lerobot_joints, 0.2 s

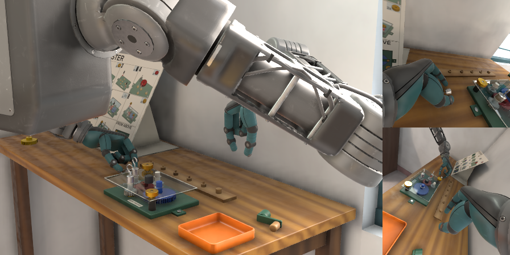R joints 36 49 -43 114 75 -69 -23, 469 -141 943, -1 0 -100, 35 94 0, 16, tips 15 25 125, 15 69 126, 6 43 74, -10 40 66. L joints 44 59 -75 82 142 -33 -29, 521 219 825, -24 -72 -65, -95 31 0, 16, tips 15 -25 124, 15 -69 126, 7 -43 74, -10 -40 66. Torso joints 371. Base. Camera -546 -700 1278, 80 54 -24, 56 -83 -1
{"right_j1.pos": 36.4, "right_j2.pos": 49.1, "right_j3.pos": -43.4, "right_j4.pos": 113.8, "right_j5.pos": 74.9, "right_j6.pos": -69.0, "right_j7.pos": -23.3, "right_grip.pos": 16, "right_thumb_x.pos": 14.9, "right_thumb_y.pos": 25.4, "right_thumb_z.pos": 124.8, "right_index_x.pos": 15.1, "right_index_y.pos": 68.9, "right_index_z.pos": 125.5, "right_middle_x.pos": 6.1, "right_middle_y.pos": 43.5, "right_middle_z.pos": 73.9, "right_ring_x.pos": -10.1, "right_ring_y.pos": 40.3, "right_ring_z.pos": 65.7, "left_j1.pos": 44.0, "left_j2.pos": 58.5, "left_j3.pos": -74.8, "left_j4.pos": 82.4, "left_j5.pos": 142.4, "left_j6.pos": -33.1, "left_j7.pos": -29.4, "left_grip.pos": 17, "left_thumb_x.pos": 15.1, "left_thumb_y.pos": -24.6, "left_thumb_z.pos": 124.2, "left_index_x.pos": 14.9, "left_index_y.pos": -68.7, "left_index_z.pos": 125.7, "left_middle_x.pos": 6.6, "left_middle_y.pos": -43.3, "left_middle_z.pos": 73.9, "left_ring_x.pos": -10.0, "left_ring_y.pos": -40.0, "left_ring_z.pos": 65.8, "t1.pos": 371.5, "forward.pos": 0.0, "left.pos": 0.0, "turn_left.pos": 0.0}

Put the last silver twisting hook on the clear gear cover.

{"right_j1.pos": 36.3, "right_j2.pos": 49.0, "right_j3.pos": -43.4, "right_j4.pos": 113.7, "right_j5.pos": 74.9, "right_j6.pos": -69.0, "right_j7.pos": -23.3, "right_grip.pos": 16, "right_thumb_x.pos": 14.8, "right_thumb_y.pos": 25.5, "right_thumb_z.pos": 124.8, "right_index_x.pos": 15.0, "right_index_y.pos": 68.6, "right_index_z.pos": 125.5, "right_middle_x.pos": 6.5, "right_middle_y.pos": 43.6, "right_middle_z.pos": 73.6, "right_ring_x.pos": -10.1, "right_ring_y.pos": 40.2, "right_ring_z.pos": 65.2, "left_j1.pos": 42.8, "left_j2.pos": 57.2, "left_j3.pos": -74.1, "left_j4.pos": 81.1, "left_j5.pos": 142.1, "left_j6.pos": -32.9, "left_j7.pos": -30.2, "left_grip.pos": 17, "left_thumb_x.pos": 15.0, "left_thumb_y.pos": -24.7, "left_thumb_z.pos": 124.2, "left_index_x.pos": 14.7, "left_index_y.pos": -68.3, "left_index_z.pos": 125.6, "left_middle_x.pos": 6.6, "left_middle_y.pos": -43.5, "left_middle_z.pos": 73.8, "left_ring_x.pos": -10.0, "left_ring_y.pos": -40.0, "left_ring_z.pos": 65.7, "t1.pos": 371.7, "forward.pos": 0.0, "left.pos": 0.0, "turn_left.pos": 0.0}
